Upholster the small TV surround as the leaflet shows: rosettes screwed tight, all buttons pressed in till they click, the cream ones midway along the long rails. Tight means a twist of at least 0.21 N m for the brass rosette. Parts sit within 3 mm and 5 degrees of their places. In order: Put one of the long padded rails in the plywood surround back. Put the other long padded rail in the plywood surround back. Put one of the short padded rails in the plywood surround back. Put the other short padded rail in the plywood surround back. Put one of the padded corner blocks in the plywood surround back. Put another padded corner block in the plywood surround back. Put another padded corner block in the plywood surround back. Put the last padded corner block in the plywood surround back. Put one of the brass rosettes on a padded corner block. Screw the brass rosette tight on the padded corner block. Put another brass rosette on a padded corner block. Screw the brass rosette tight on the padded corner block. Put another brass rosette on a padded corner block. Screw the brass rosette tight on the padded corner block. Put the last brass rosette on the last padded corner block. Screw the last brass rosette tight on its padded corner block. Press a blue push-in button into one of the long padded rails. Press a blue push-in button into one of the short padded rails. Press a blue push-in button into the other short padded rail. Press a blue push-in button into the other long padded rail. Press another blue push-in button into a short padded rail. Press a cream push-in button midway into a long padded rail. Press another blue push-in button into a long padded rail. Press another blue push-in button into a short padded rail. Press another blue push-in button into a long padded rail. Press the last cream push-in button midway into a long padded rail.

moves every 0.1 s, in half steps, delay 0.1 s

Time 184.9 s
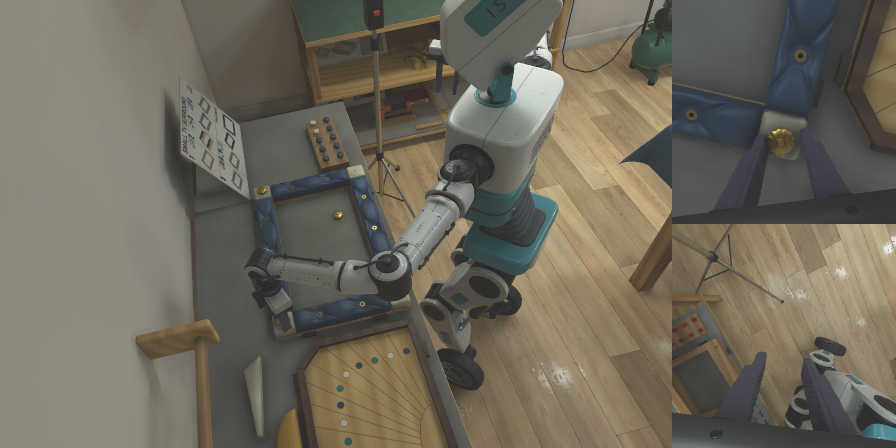C550 R567771617500600500592500461044e636722639 L433800418500600500572500430040e506724400

L500500500500392500500
L500500500500392500500
L500500500500392500500
L500500500500392500500
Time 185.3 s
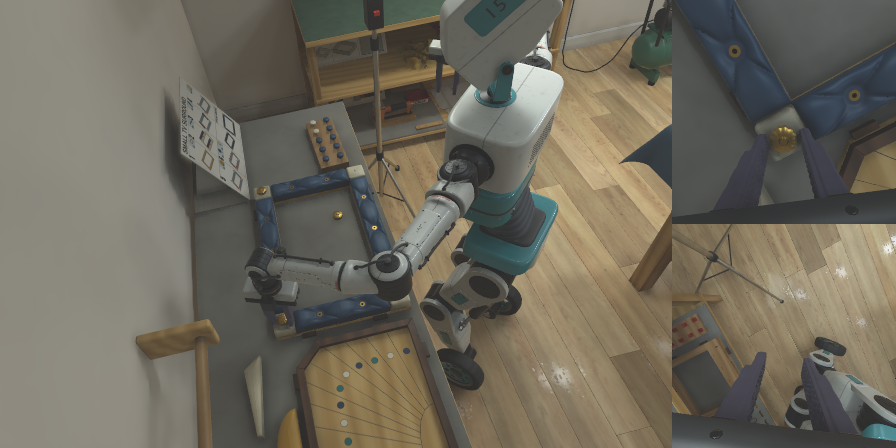C550 R567771617500600500592500461044e636722639 L433800418500600500600500495040e506724400

L500500500500392500500
L500500500500392500500
L500500500500392500500
L500498500500392500500
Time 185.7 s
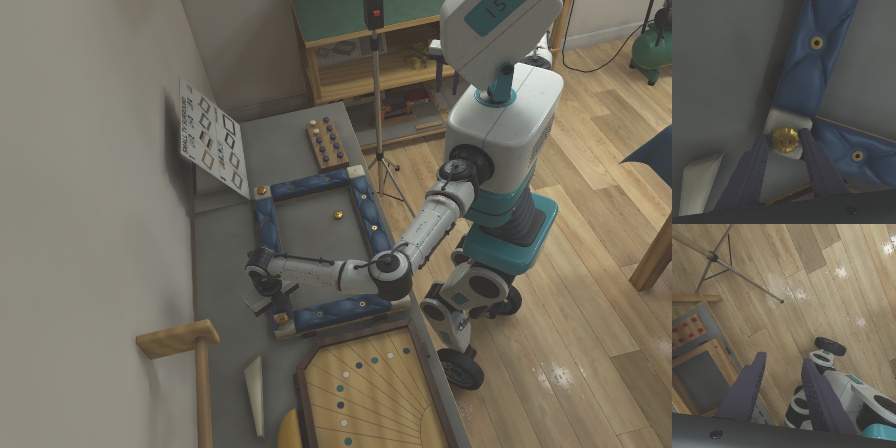C550 R567771617500600500592500461044e636722639 L433800418499600500564501577040e506724400

L500500500500392498500
L500500500500394498500
L500500500500394500500
L500500500500392500500
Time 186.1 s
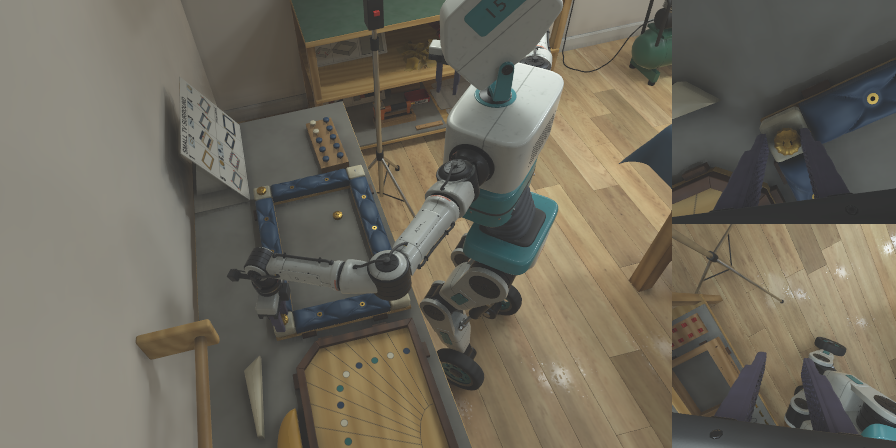C550 R567771617500600500592500461044e636722639 L433799418500600500487500599040e506724400

L500500500500392500500
L500500502500392500500
L500500502500392500500
L502500500500392500500
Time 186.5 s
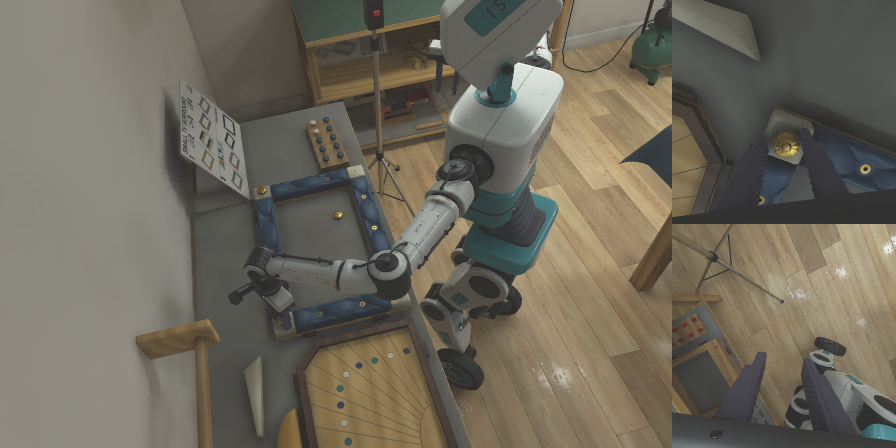C550 R567771617500600500592500461044e636722639 L433799418500600500418500558040e505724400

L500500500500392500500
L500498500500392500500
L500500500500392500500
L500500500500394500500
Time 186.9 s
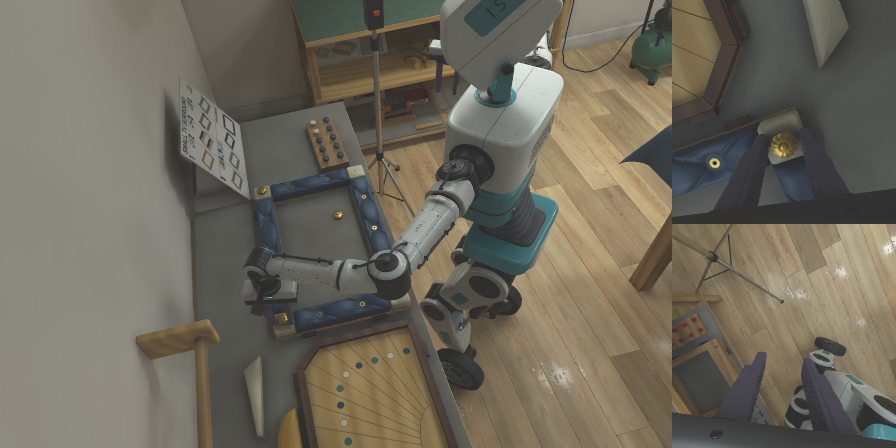C550 R567771617500600500592500461044e636722639 L433799418501600500401501489040e505724400

L500500500500394502500
L500500500500400500500
L500500500500438500500
L500500500500478500500
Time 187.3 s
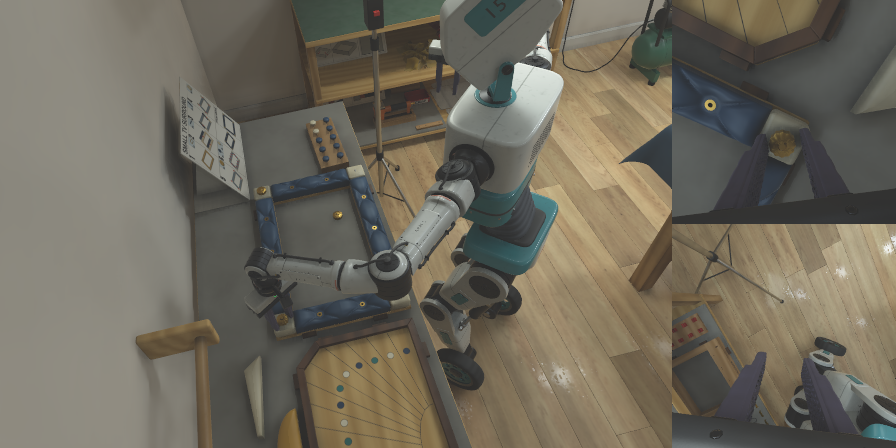C550 R567771617500600500592500461044e636722639 L433799418500600501443501418040e506723400

hold
L500500498500500500460
hold
L500500500
hold
